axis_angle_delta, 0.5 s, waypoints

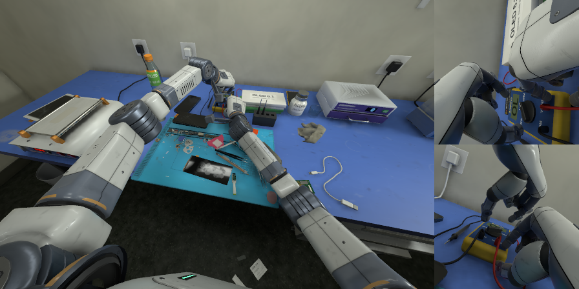R 654 82 28, 62 33 -71, 77 -4 64, 10, tips 15 29 124, 15 64 125, 6 43 75, -10 40 66, -22 39 60. L 713 107 67, 46 21 -86, -60 79 -13, 28, tips 15 -17 124, 16 -76 125, 6 -43 74, -10 -41 66, -22 -39 60. Camera 116 15 417, 64 13 -76, 19 -98 0

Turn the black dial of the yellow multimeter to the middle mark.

right position: -0.1 0.0 -0.6; rotation: -0.23 -0.92 -0.31 1.0; gripper: 1.0; thumb: 0.1 0.0 0.0; index: 0.0 0.1 0.1; middle: 0.0 0.0 0.0; ring: 0.0 0.0 0.0; little: 0.0 0.0 0.0
left position: 0.1 0.2 0.0; rotation: 0.74 -0.53 0.41 0.3; gripper: 2.8; thumb: 0.0 0.0 0.0; index: 0.0 0.0 0.0; middle: 0.0 0.0 0.0; ring: 0.0 0.0 0.0; little: 0.1 0.0 0.0
